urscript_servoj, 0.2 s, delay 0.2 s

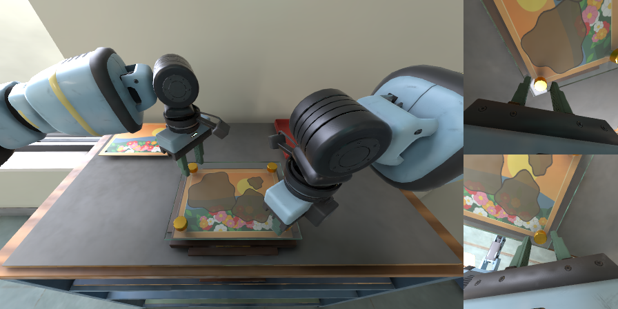R joints 132 34 -86 130 102 -93 63, 362 -107 83, 0 -1 -100, 55 -84 1, 40. L joints 129 27 -87 98 97 -96 -53, 507 99 81, -1 2 -100, -82 57 2, 40. Torso joints 331. Base. Head 0 44. Camera 221 0 395, 72 0 -69, 0 -100 0
servoj([2.2994, 0.5926, -1.5025, 2.2632, 1.7791, -1.6154, 1.0998]) # right
rq_move(162) # right
servoj([2.2488, 0.4686, -1.5246, 1.7162, 1.6878, -1.6782, -0.9196]) # left
rq_move(162) # left
set_torso([0.331])
set_base([0.000, 0.000, 0.0000])
set_head([-0.0012, 0.7682])

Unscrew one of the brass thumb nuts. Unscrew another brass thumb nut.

servoj([2.2958, 0.5860, -1.5100, 2.2617, 1.7709, -1.6179, 1.1031]) # right
rq_move(220) # right
servoj([2.2415, 0.4753, -1.5225, 1.7210, 1.6829, -1.6689, -0.9211]) # left
rq_move(220) # left
set_base([0.000, 0.000, 0.0001])
set_head([-0.0035, 0.7684])
